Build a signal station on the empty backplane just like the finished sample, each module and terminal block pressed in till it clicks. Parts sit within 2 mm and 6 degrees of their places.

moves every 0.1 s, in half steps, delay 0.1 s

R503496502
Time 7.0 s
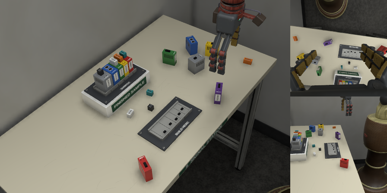C546 R549672452501600500449500414132e634546424

R501504510
R498514527500502500460
R492528549500506500460
R487540572500510500460
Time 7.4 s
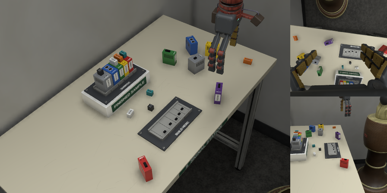C546 R549674455501600500448500415129e632547425

R483550586500514500460
R483554590502518501462
R485554591502520501500
R486552589503520502500
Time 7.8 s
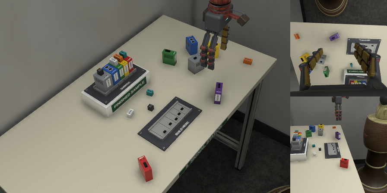C546 R545685472501600499439500421095e621552434

R486552589502520504500
R483552590502518504500
R482554592502518501500
R482554592502520501500
